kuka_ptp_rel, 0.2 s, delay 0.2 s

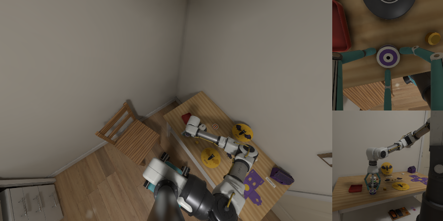R joints 65 19 -107 106 59 -74 -109, 423 48 28, 0 0 -100, -92 -40 0, 61, tips 0 -37 200, 33 19 199, -32 19 200. Torso joints 489. Base. Camera 29 29 1213, 37 24 -90, 54 -84 0

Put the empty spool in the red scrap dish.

PTP_REL {A1 2.12, A2 1.09, A3 1.75, A4 2.89, A5 2.23, A6 -2.05, A7 0.83}
GRIP(88.6)
